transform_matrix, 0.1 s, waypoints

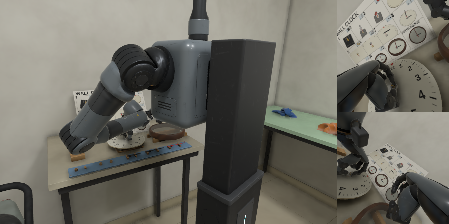R 489 -178 108, 41 12 -91, 87 25 42, 8, tips 17 29 108, 25 63 108, 6 44 75, -13 40 66. L 510 2 36, 1 -1 -100, -100 1 -1, 7, tips 17 -28 108, 25 -58 107, 6 -45 63, -13 -41 58. Base. Camera -386 534 483, 70 -66 -27, -68 -73 1
right matrix: -0.280 0.869 0.407 0.489 0.960 0.255 0.117 -0.178 -0.002 0.424 -0.906 0.108; gripper: 0.008; thumb: 0.017 0.029 0.108; index: 0.025 0.063 0.108; middle: 0.006 0.044 0.075; ring: -0.013 0.040 0.066
left matrix: -0.006 -1.000 0.007 0.510 -1.000 0.006 -0.006 0.002 0.006 -0.007 -1.000 0.036; gripper: 0.007; thumb: 0.017 -0.028 0.108; index: 0.025 -0.058 0.107; middle: 0.006 -0.045 0.063; ring: -0.013 -0.041 0.058
base: 0.000 0.000 0.000

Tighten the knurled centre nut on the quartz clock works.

right matrix: -0.280 0.869 0.407 0.489 0.960 0.255 0.117 -0.178 -0.002 0.423 -0.906 0.108; thumb: 0.017 0.029 0.107; index: 0.026 0.063 0.109; ring: -0.013 0.040 0.067
left matrix: -0.003 -1.000 0.006 0.510 -1.000 0.003 -0.005 0.002 0.005 -0.006 -1.000 0.036; gripper: 0.003; thumb: 0.017 -0.029 0.108; index: 0.025 -0.055 0.109; middle: 0.006 -0.044 0.075; ring: -0.013 -0.040 0.067
